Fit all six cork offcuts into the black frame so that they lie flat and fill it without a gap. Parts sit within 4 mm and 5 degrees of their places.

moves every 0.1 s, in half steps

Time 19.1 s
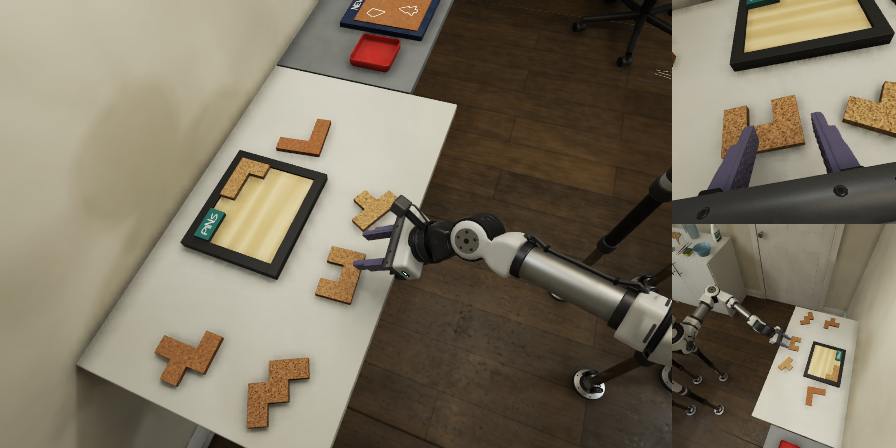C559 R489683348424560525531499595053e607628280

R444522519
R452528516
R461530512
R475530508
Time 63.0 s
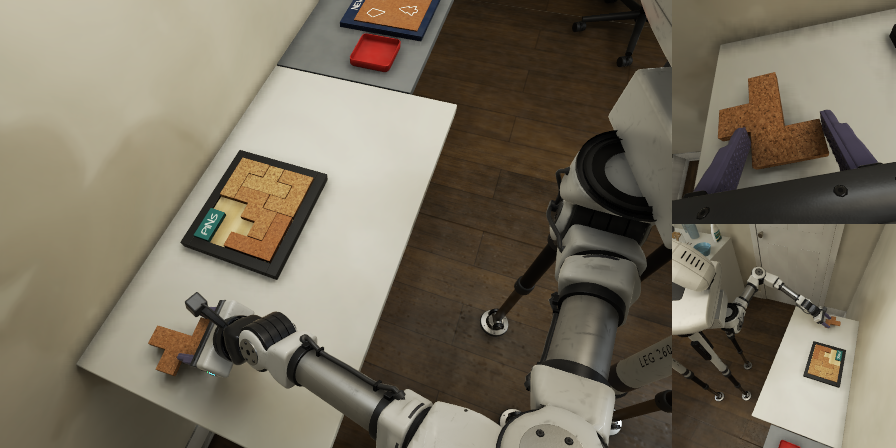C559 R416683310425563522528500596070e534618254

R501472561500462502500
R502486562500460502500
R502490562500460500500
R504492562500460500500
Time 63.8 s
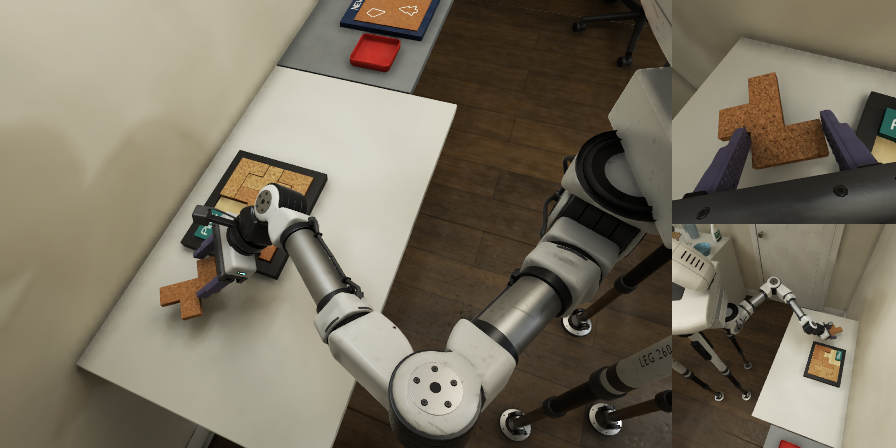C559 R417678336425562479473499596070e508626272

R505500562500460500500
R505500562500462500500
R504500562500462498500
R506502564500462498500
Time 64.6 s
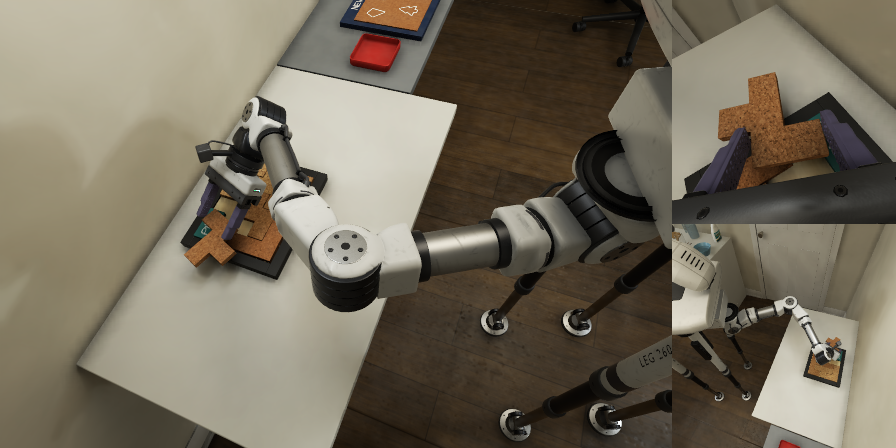C559 R419679362448563442425500567070e487627315

R506510564500462500500e488484621
R505516560500464500500e496490618
R504520554500468500500e503498609
R502518540500478500500e505504582
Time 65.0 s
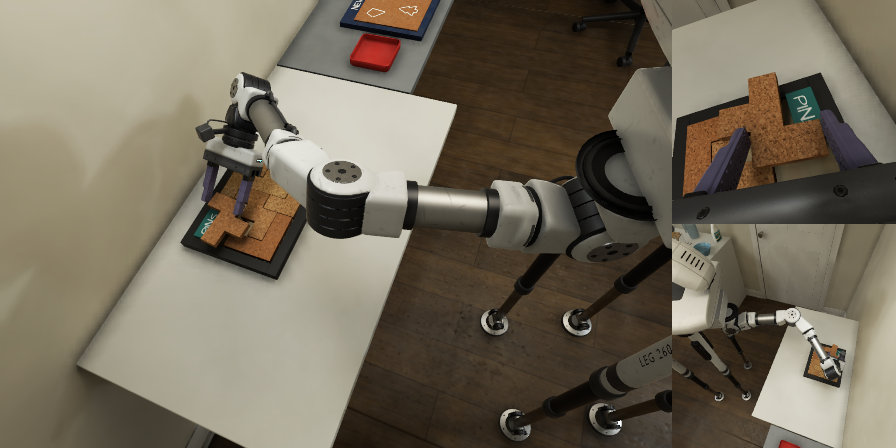C559 R420682374465563430410500545070e485625339

R502516526500486500500e506506552
R500510510
hold
R500500500
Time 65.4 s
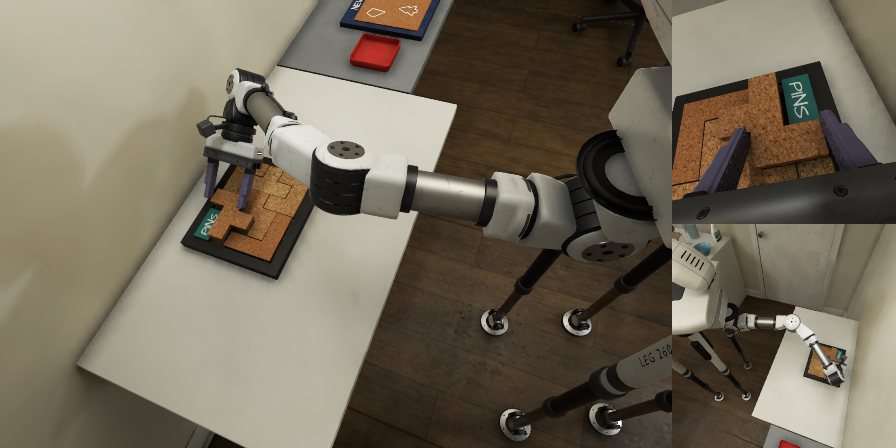C559 R420685378470563428408500539070e486626346

hold
hold
hold
R496506499
R491512497
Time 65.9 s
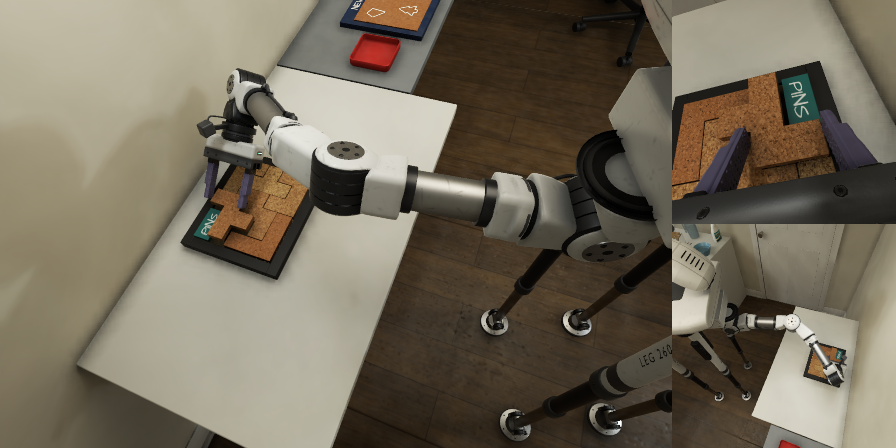C559 R420685378470563429408500539070e486627346

R494512499
R498506500
R500502500
hold
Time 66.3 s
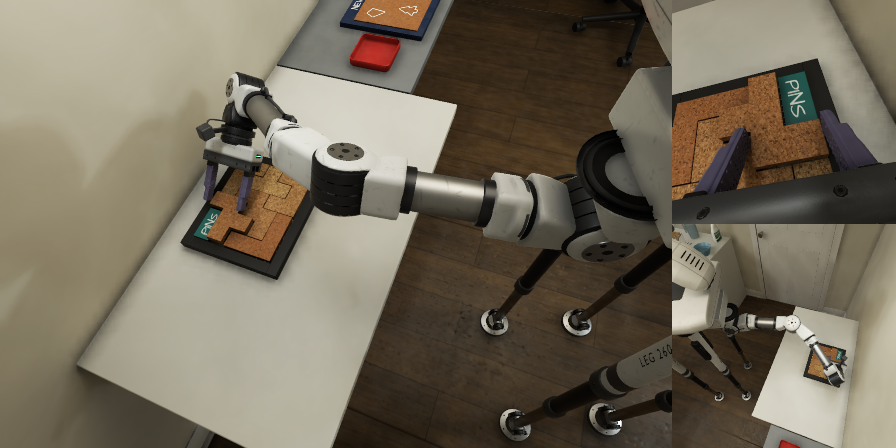C559 R419687378470563429408500539070e486628347

hold
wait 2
R500502498
R500506498
R500510500
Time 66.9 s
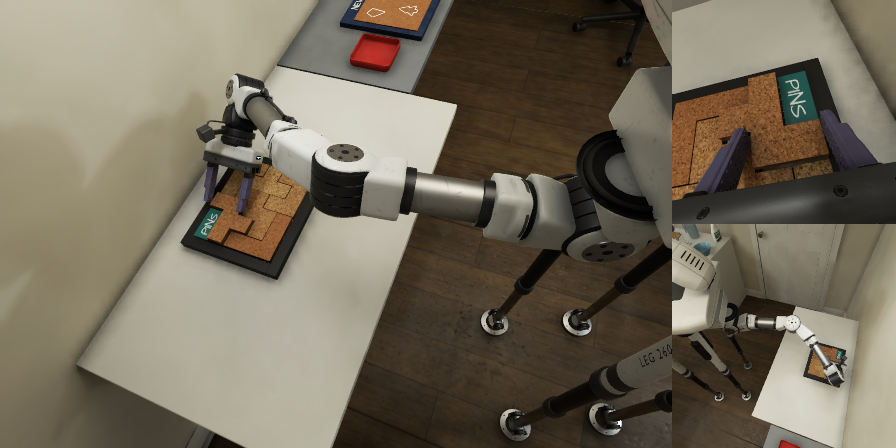C559 R419687377470563428408500539070e486628347

R500512500
R500510500
R500506500
hold
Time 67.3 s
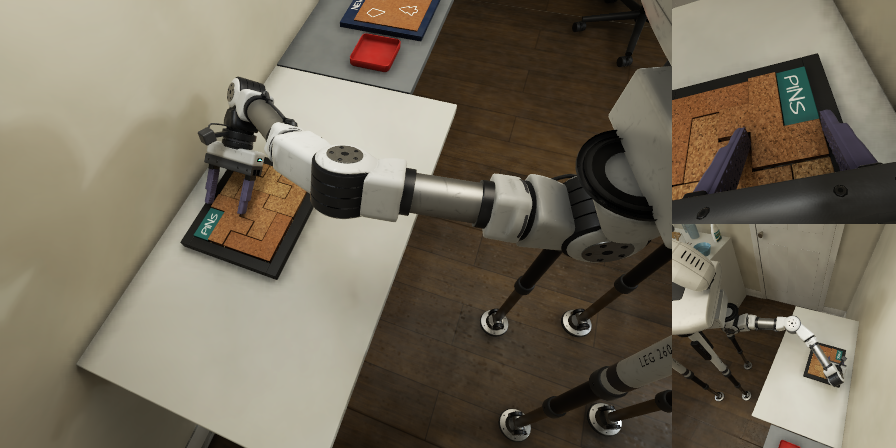C559 R419689377470563428408500539070e486629347

hold
hold
R500500500500498500510
R500500500500498500508
R500500500500500500500
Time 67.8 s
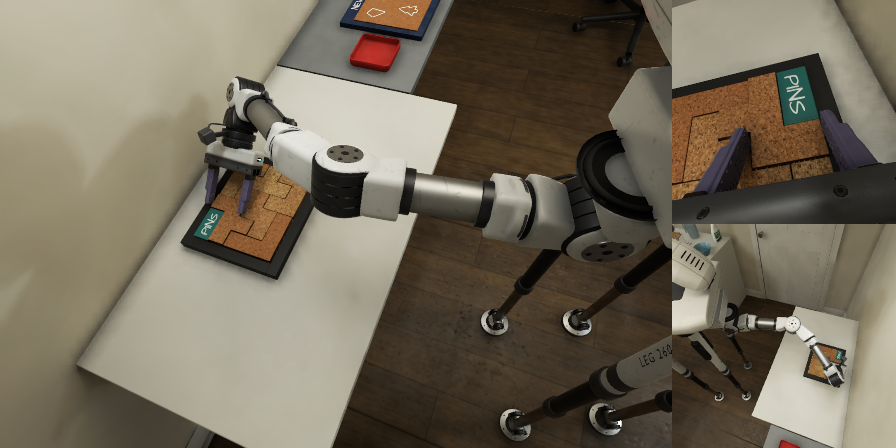C559 R419689377470563428408500538070e486630347

hold
hold
hold
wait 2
R502486500
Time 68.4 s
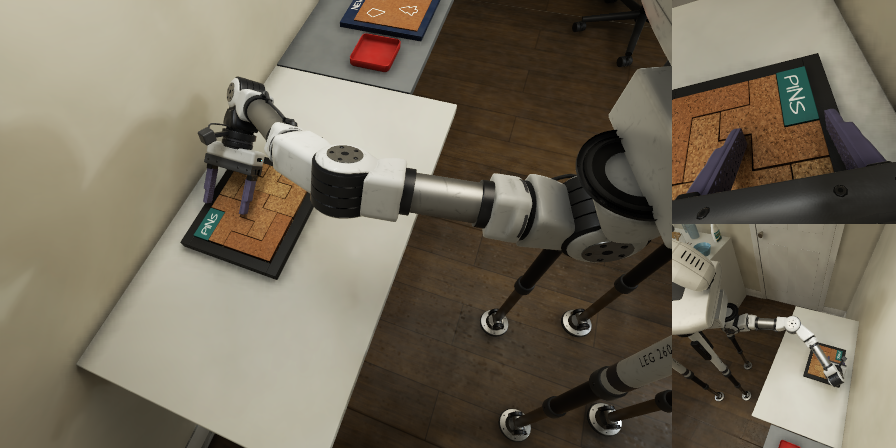C559 R419689377470563428408500539078e486630347

R502466502500500500532
R507440505e506456499
R514422510e511436504
R521412515e513434504
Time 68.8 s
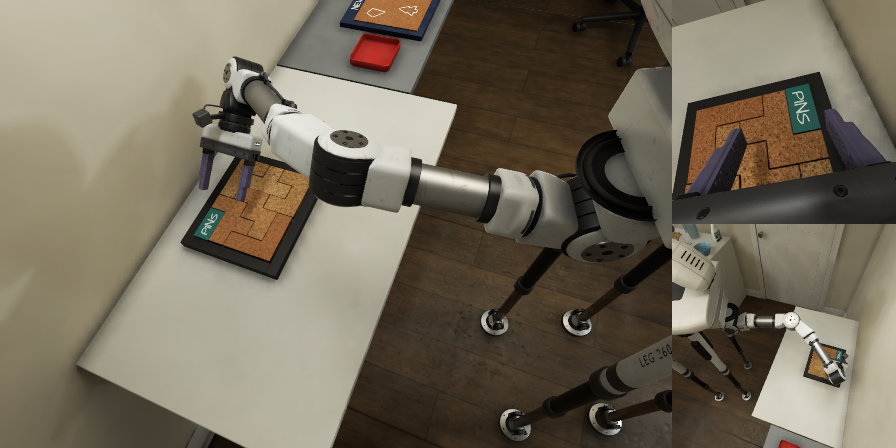C559 R421676379470563428408500539082e487621347

R527412518e512444502
R532418521e513452504
R534428523
R527446520
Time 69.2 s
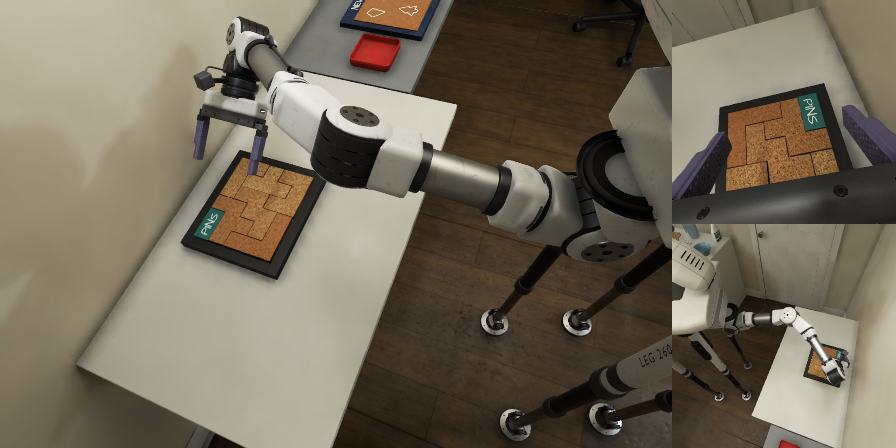C559 R427659383470563428408500539110e490611347

R518466513
R509486505
hold
R500500500
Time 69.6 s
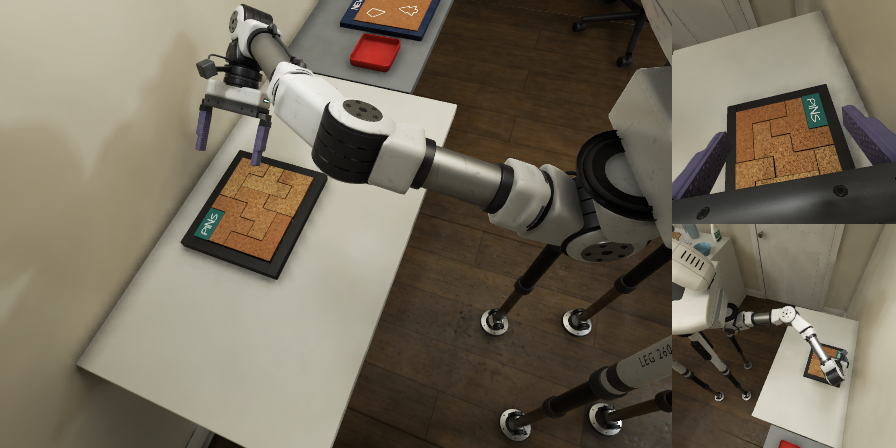C559 R429657384470563428408500539110e491609348

hold
R500500500
hold
hold
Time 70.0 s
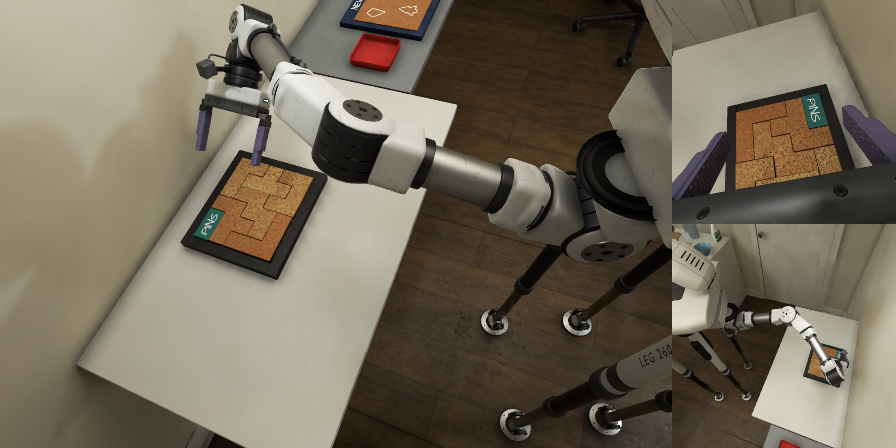C559 R429657384470563428408500538110e491609348

hold
hold
hold
hold
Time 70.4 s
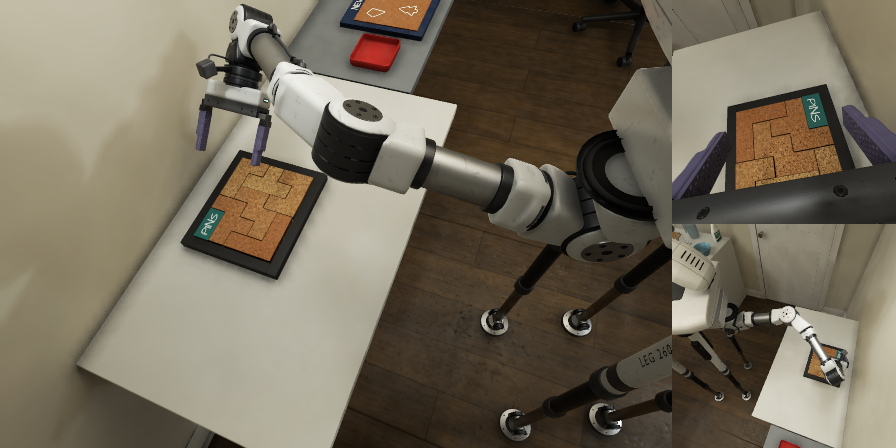C559 R429657384470563428408500538110e491609348

done
